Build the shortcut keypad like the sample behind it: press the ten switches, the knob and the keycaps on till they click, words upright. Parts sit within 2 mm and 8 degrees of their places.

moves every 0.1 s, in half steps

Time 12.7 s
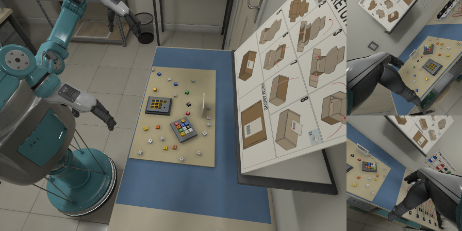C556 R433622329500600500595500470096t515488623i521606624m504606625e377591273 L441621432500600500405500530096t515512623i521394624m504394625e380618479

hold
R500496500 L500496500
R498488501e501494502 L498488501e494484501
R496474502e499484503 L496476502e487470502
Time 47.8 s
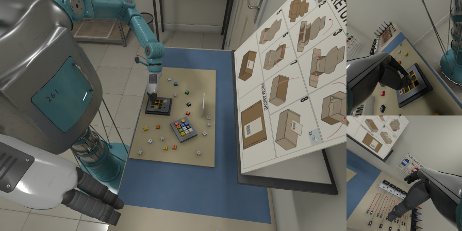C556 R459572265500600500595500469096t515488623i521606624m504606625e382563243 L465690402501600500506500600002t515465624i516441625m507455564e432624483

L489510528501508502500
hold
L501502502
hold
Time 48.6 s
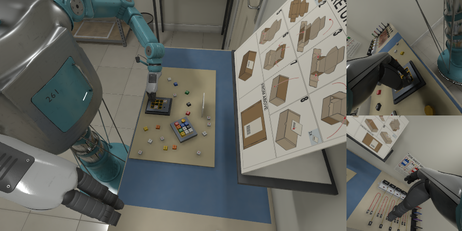C556 R459572265500600500595500469096t515488623i521606624m504606625e382563243 L464693405500600500507500600002t515465624i516441625m507455564e431623485

L500512500
L500508500
hold
hold
Lt501495499i501505499m500500499
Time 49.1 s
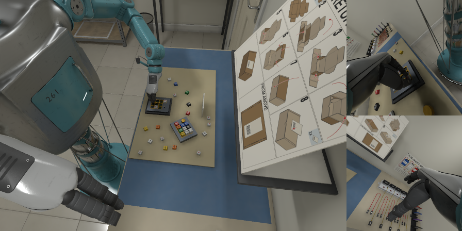C556 R459572265500600500595500469096t515488623i521606624m504606625e382563243 L464694405500600500508500600002t515465624i516441625m507455564e431624484

L500502500t500498500i500502500
Lt500501500i500499500m500500501
L500504500t500502500m500500501
Lt500502500i500499500
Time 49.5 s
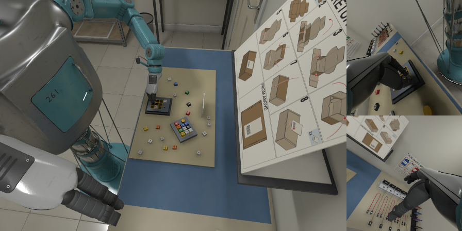C556 R459572265500600500595500469096t515488623i521606624m504606625e382563243 L464694405500600500507500600004t515466624i516439626m507455564e431624484

L500500500t500503500i500498500
L500488500
L500478500t500503500i500499499
L500482500t500501500m500502503
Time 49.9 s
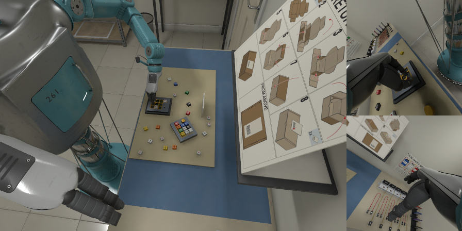C556 R459572265500600500595500469096t515488623i521606624m504606625e382563243 L464692405500600500507500600007t515469624i516438625m507455564e431623485

L500492500i499499500m500500504
Lm499500505
Lm499500504
Lt500498500i500503500m499501507
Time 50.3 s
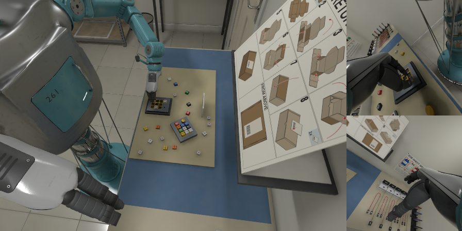C556 R459572265500600500595500469096t515488623i521606624m504606625e382563243 L464691405500600500507500600008t515469624i515437626m506456569e431622485

Lt500496500i501506500
L500502500m500500503
Lt500496500i501506500
L500504500t500497500i500506500
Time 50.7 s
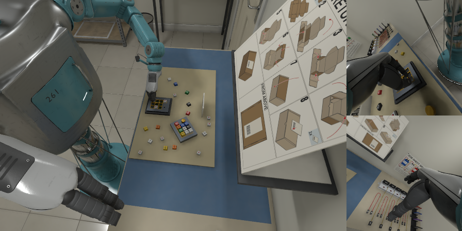C556 R459572265500600500595500469096t515488623i521606624m504606625e382563243 L464691405500600500507500600001t515465624i516443626m506457574e431622485

L500506500t500497500i500506500
L500508500t500497500i501505499
L500510500t500496500
L500512500i500501500
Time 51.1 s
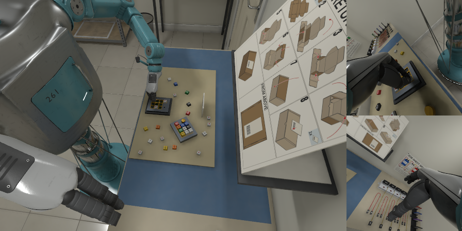C556 R459572265500600500595500469096t515488623i521606624m504606625e382563243 L464693404500600500507500600000t515462624i517448625m506457574e431623485

L498514501t500496500
L499518503t501495498i501506498m500500499
L499518503m500500498
Lt501495498
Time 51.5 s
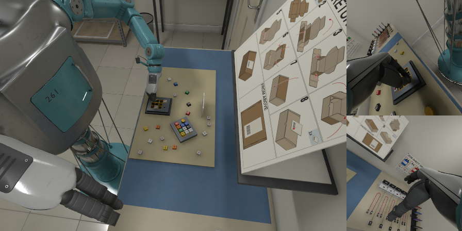C556 R459572265500600500595500469096t515488623i521606624m504606625e382563243 L464693404500600500507500600000t515461624i517449625m506457573e431624484

Lm500500498
hold
L497514504t500496499i500504499
L497504504t500499500i500501500m500500501
L500494504t500501500i500499500
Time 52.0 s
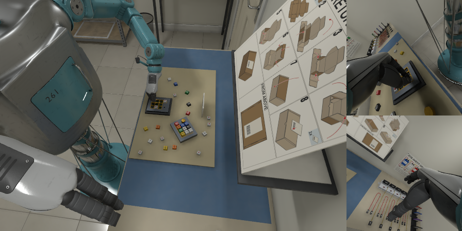C556 R459572265500600500595500469096t515488623i521606624m504606625e382563243 L464693404500600500507500600000t515461624i517448626m506457572e431624485

L510488506500498500500t500502500i500499500
L523484511498494501500t500503500i500498500
L545484518498486501500t501504500i499490501
L563486524500480500500t501509500i498483501m500500501
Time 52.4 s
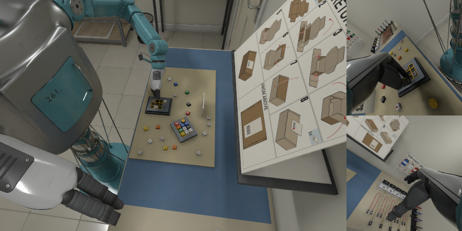C556 R459572265500600500595500469096t515488623i521606624m504606625e382563243 L470690407500600499500501600000t515465624i517447626m506457572e432622485

L575494530500478500500t500514500i498479501
L578500531500476500500t500512500i499482499m500500501
L570506528500478500500t500507500i500491499m500500501
L556510523502482499500
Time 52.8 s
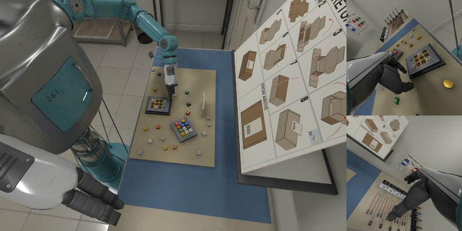C556 R459572265500600500595500469096t515488623i521606624m504606625e382563243 L486690413499600499485501599020t515478624i516428626m506457574e434623484

L538514514502488499500
L522516509
L509510505499498498500
hold
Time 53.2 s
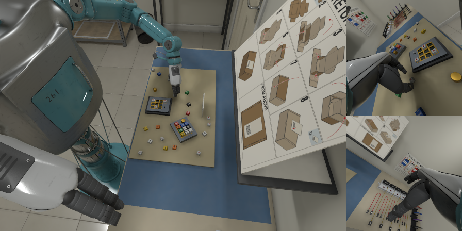C556 R459572265500600500595500469096t515488623i521606624m504606625e382563243 L490693415500600499481501598021t515479624i516428626m506457574e435625482

L500500500
hold
L500504500t500497500i500503500
L500514500t500495500i500505500
L500526500501500502500t500495500
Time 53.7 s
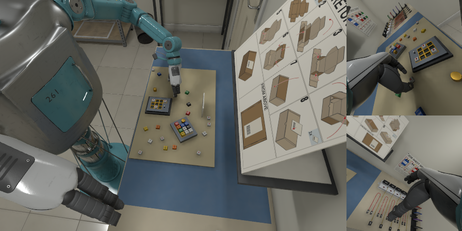C556 R459572265500600500595500469096t515488623i521606624m504606625e382563243 L490694415500600500481501598018t515476624i516431626m506457574e434626481

L500526500t500496500i500505500
L502518499t500496500i500505500
L500510500t500496500i500505500
L500506500t500496500i500506500
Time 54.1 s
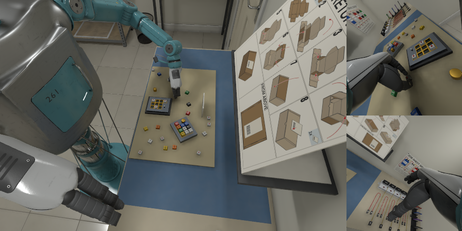C556 R459572265500600500595500469096t515488623i521606624m504606625e382563243 L490698415499600500481500598009t516471624i516436626m506457574e435628480

Lt500496500i500506500
Lt499496500i500506500
Lt499496500i500506500
Lt500499500i501504499
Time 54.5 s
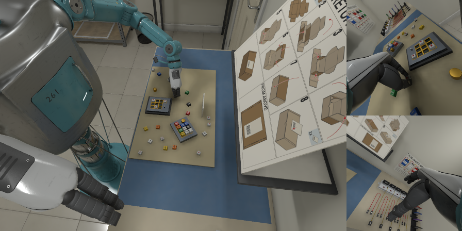C556 R459572265500600500595500469096t515488623i521606624m504606625e382563243 L490698415499600500481500598004t515468625i516442626m506457574e435628480

Lt501495498i501507497m500500498
Lt501492497i501508496m500500497
L500498500i501507497m500500497
L496482497500502500500t501491498i501508498m500500497
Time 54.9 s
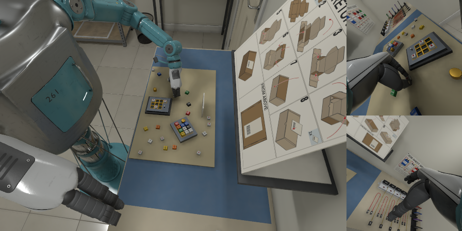C556 R459572265500600500595500469096t515488623i521606624m504606625e382563243 L490698415499600500481500598003t515468624i516443625m506456571e435628480

L487462491500506500500m500500497
L465452475500516500500m500500497
L442452460500528500500
L432470453500532500500m500500497
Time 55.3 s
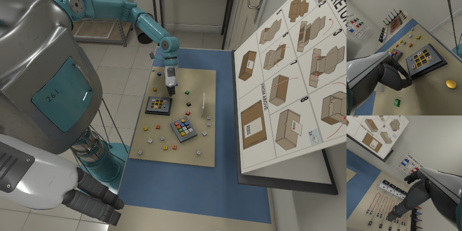C556 R459572265500600500595500469096t515488623i521606624m504606625e382563243 L483689410500600500492500600002t515467624i516443626m506456568e435624482

L438490455500530500500
L457510468500520500500
L479520484500510500500m500500497
L491516495498504501500
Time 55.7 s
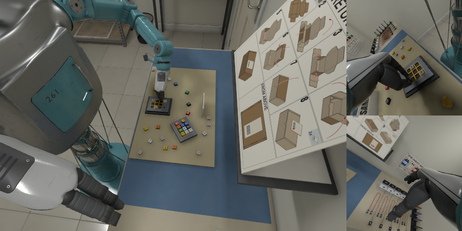C556 R459572265500600500595500469096t515488623i521606624m504606625e382563243 L474690403500600501507499600002t515467624i516443626m506456565e435626481

hold
Lm500499498
hold
L500502500
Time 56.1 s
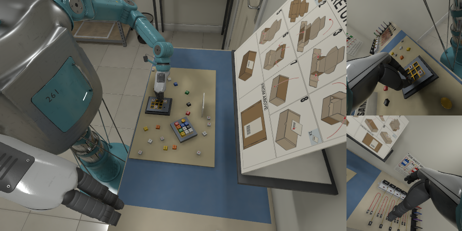C556 R459572265500600500595500469096t515488623i521606624m504606625e382563243 L473691403500600500508500600003t515467624i516443626m506455563e434627481

L500508500501498502500
L501516497
L501516497500498500500
L502512499
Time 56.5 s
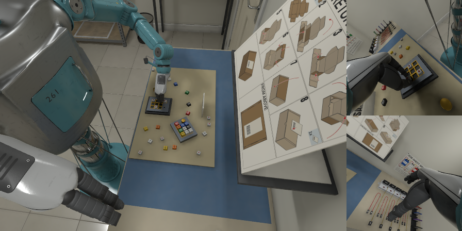C556 R459572265500600500595500469096t515488623i521606624m504606625e382563243 L473694403500600500506500600003t515467624i516443626m506455562e434628480

L500506500
hold
hold
L500502500t501494498i501506498
Lt500498499i500502499
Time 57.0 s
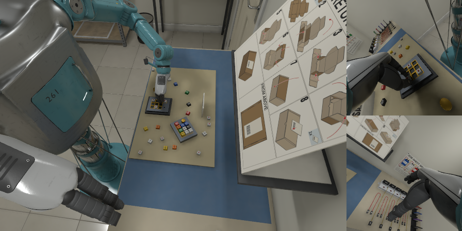C556 R459572265500600500595500469096t515488623i521606624m504606625e382563243 L473694403500600500506500600003t516468624i516443626m506455562e434628480

L500502500t500501500i500499500
L500502500t500501500i500499500
Lt500502500i500498500
L500498500t500502500i500498500
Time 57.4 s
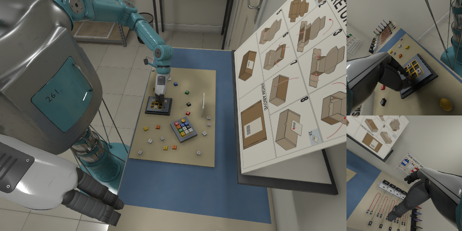C556 R459572265500600500595500469096t515488623i521606624m504606625e382563243 L473694403500600500506500600006t515469624i516441626m506455562e434628480

L499488503t500504500i499496500
L499478503t500503500i499496500m500500502
L499482503t500499500i499496500
Li500498500m500501507
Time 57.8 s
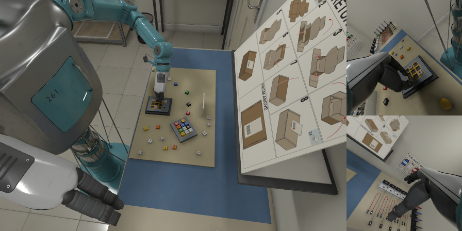C556 R459572265500600500595500469096t515488623i521606624m504606625e382563243 L473691404500600500506500600010t515471624i515437626m506455564e434627481

Lm500503506
Lm500501507
Lt500497500i501505500m500500506
L500502500t500495500i501507500
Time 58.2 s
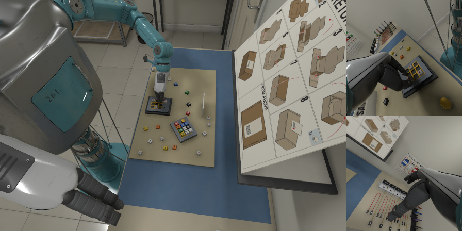C556 R459572265500600500595500469096t515488623i521606624m504606625e382563243 L473691404500600500506500600006t515469624i516439626m507457573e434627481

Li501507499
L500504500t499496500i500507499
Lt499496500i500506500
L500506500t500496500
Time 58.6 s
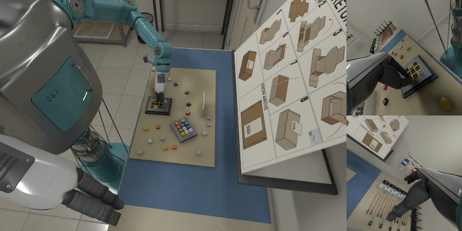C556 R459572265500600500595500469096t515488623i521606624m504606625e382563243 L473692403500600500506500600000t515463624i516446626m506457574e434627481

L500508500t500496500i500504500
L500510500t500495500
L500512500t500495500
L500514500t501494498i502508498
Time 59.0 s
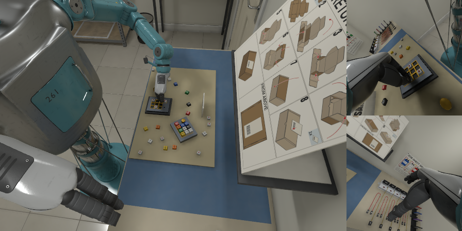C556 R459572265500600500595500469096t515488623i521606624m504606625e382563243 L473693403500600500506500600000t515461625i516448626m506457574e434628480

L498518501i501508497m500500498
L498518501
Lm500500498
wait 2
L499506503t500497499i500503499
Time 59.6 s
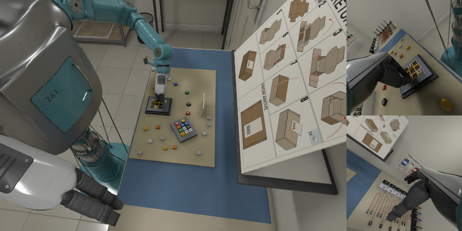C556 R459572265500600500595500469096t515488623i521606624m504606625e382563243 L473693403500600500506500600000t515461624i517450625m507457572e434628480

L498494501t500500501i500501500
L500482482500494500500t500501500i500499500
L503472456500484500500t500502500i500499500
L505474415500472500500t500504500i499494500m500500501
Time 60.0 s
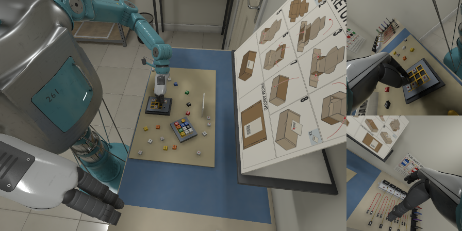C556 R459572265500600500595500469096t515488623i521606624m504606625e382563243 L474689397500600500498500600000t515463625i517449625m507457572e435629479

L509484382500462500500t500509500i498489500
L511494365500458500500t500513500i498484500m500500502
L509500364500456500500t500513499i499484500
L508508371499458498500
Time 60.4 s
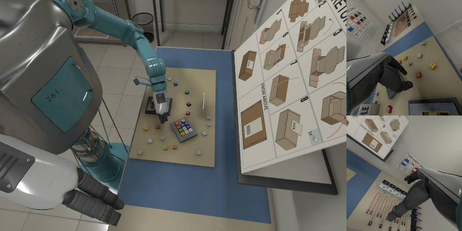C556 R459572265500600500595500469096t515488623i521606624m504606625e382563243 L475689369499600500469499595016t515476624i515432625m507457574e440643461

L508514385499462498500
L505520415499472498500
L502522445499482498500
L501516475500490500500
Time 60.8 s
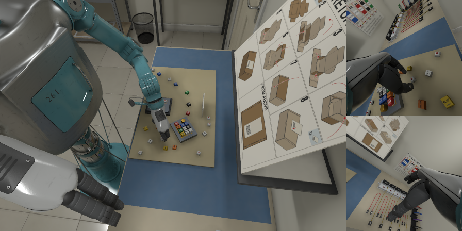C556 R459572265500600500595500469096t515488623i521606624m504606625e382563243 L476692353499600500452500588021t515478624i515429625m507457574e440652443

hold
hold
hold
Le489508496
Le469524482
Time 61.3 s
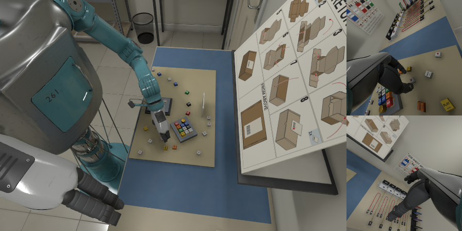C556 R459572265500600500595500469096t515488623i521606624m504606625e382563243 L476693353499600500451500587021t515478624i515429625m507457574e439653441

Le450536467
Le441538458
L500500500501500497500e440534451
Le440530447
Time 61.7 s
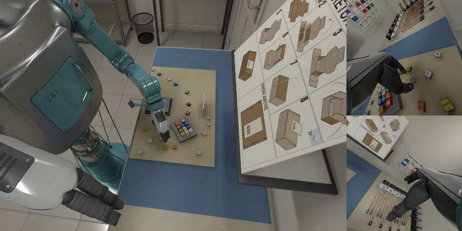C556 R459572265500600500595500469096t515488623i521606624m504606625e382563243 L476693353500600500452500588021t515478624i515429625m507457574e427660433

Le442524442
Le457516454
hold
hold
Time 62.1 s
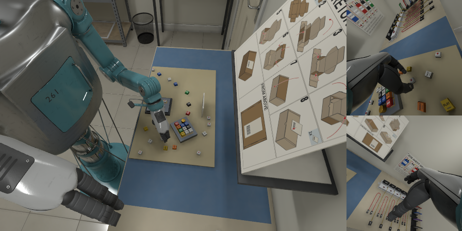C556 R459572265500600500595500469096t515488623i521606624m504606625e382563243 L476693353500600500452500587021t515478624i515429625m507457574e419664425

hold
hold
L498514501t501499500i500501500e504498512
L496526502501502502500t501496500i500504500e510496524
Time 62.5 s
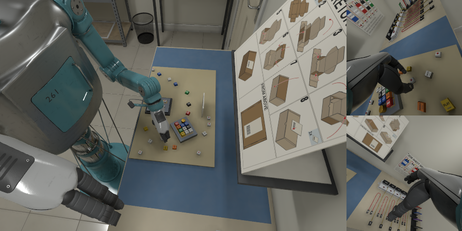C556 R459572265500600500595500469096t515488623i521606624m504606625e382563243 L476694353500600500452500587021t515478624i515429625m507457574e419664426

L497526504e512496525
L498518501i500504500e510496520
L500512500t500497500i500504500e508496516
Li500504500e508496512
